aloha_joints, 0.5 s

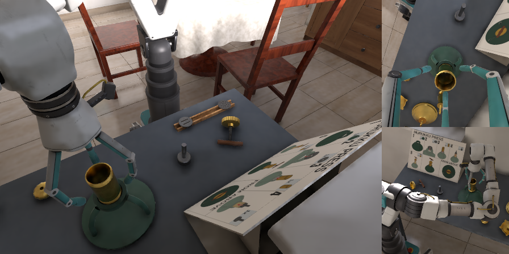R joints 65 60 -41 99 -103 113 -152, 522 -334 165, -1 0 -100, 100 3 -1, 86, tips 0 -49 199, 43 25 200, -43 25 200. Torso joints 255. Camera 792 -283 560, -59 33 -74, 47 88 2
[1.143, 1.045, -0.719, 1.727, -1.801, 1.964, -2.650, 0.49, 0.000, -0.049, 0.199, 0.043, 0.025, 0.200, -0.043, 0.025, 0.200, 0.255]

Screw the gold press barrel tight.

[1.154, 1.050, -0.739, 1.724, -1.795, 1.953, -2.649, 0.41, 0.000, -0.040, 0.199, 0.036, 0.020, 0.200, -0.036, 0.020, 0.200, 0.256]
